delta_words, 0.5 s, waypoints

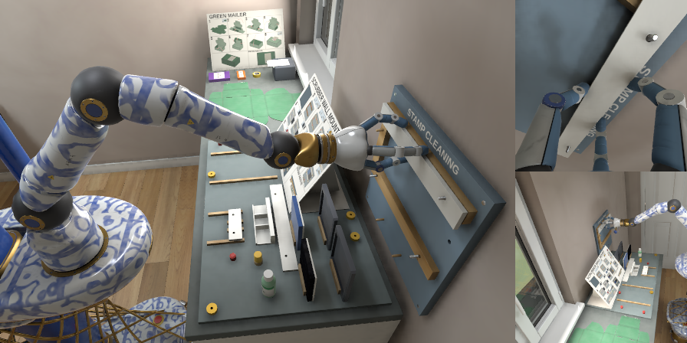R 277 409 510, 100 7 7, 7 -100 1, 70, tips 0 -29 152, 43 25 146, -44 25 148. Base. Camera 801, -3 67 74, 100 4 0

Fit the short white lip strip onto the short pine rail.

R right 0 tipaway 0 open 13t500492497i505502500m495503499 B500500500
